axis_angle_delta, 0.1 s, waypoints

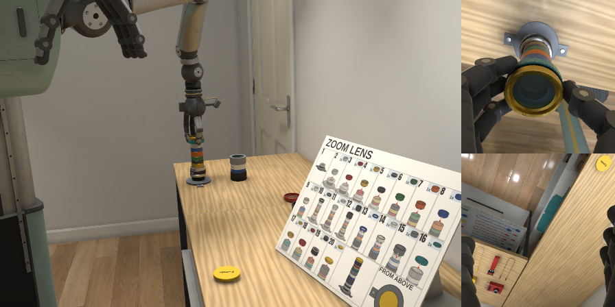R 515 45 1348, 0 0 -100, 0 100 0, 126, tips 0 -75 145, 23 74 147, 0 74 147, -23 74 147. L -125 678 1011, -1 0 -100, 92 -38 -1, 50, tips 0 31 144, 23 -28 146, 0 -37 147, -23 -28 146. Base. Camera 1231 -270 1363, -75 61 -24, 64 77 -5

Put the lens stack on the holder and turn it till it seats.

right position: 0.0 0.0 0.0; rotation: 0.55 -0.83 0.03 0.1
left position: 0.0 0.0 -0.2; rotation: 0.00 -0.01 1.00 13.0; gripper: 3.5; thumb: 0.0 -2.4 -0.8; index: 0.0 1.1 -0.3; middle: 0.0 2.2 -0.5; ring: 0.0 1.1 -0.3
base: 0.0 0.0 0.0
